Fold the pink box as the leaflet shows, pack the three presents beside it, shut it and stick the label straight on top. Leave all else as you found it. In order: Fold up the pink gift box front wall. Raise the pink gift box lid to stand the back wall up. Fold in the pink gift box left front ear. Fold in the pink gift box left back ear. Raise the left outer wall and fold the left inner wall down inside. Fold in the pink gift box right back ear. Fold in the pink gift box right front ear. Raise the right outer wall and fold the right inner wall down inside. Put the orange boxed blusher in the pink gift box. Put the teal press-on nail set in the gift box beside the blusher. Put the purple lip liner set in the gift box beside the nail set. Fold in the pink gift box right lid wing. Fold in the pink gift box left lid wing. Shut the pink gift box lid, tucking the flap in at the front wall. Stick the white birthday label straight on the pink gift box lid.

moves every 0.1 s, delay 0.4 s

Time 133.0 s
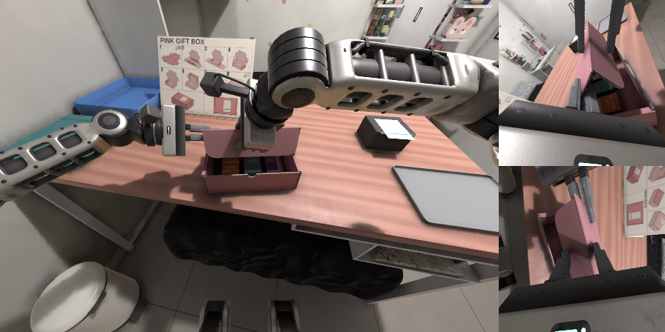C546 R494556331466577555500442581037e585521302 L482561341593525526498576435007e384551273 E500546

R501511498508502499503 L500510495508502500500
R501509498502502499500 L500509496507501500500
R500509497498502498500 L500509496506501500500
R500505499498501498500 L500506497503501501500
L500504498
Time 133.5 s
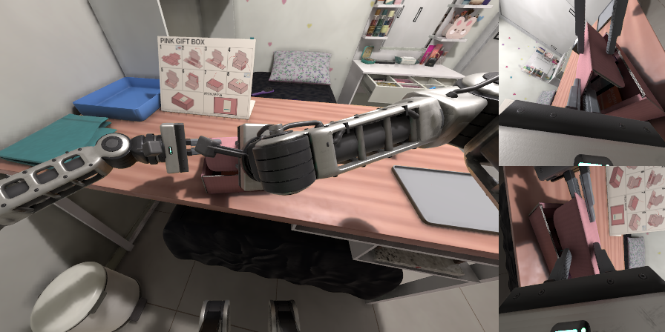C546 R494565327472560575499422562045e579525305 L482566337594517531498590457007e383557267 E500546

hold
hold
R502501502493500499504 L500501499499500500512
R503501502487499498507 L499500499499500501518
R503500502485498498500 L497501498497503507500
R502501500485498499500 L494502498495505513506
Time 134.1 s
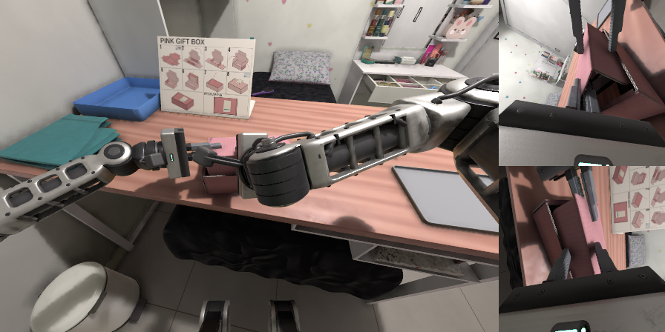C546 R494568326475561575499423563045e577527306 L482568337593515532497594465007e383560265 E500546

R501502500490499500500 L488503496493505515500
L481501493493505514500e491475501
L476497491496504510500e490479494
L475493492498502505500
L476490494499501502500
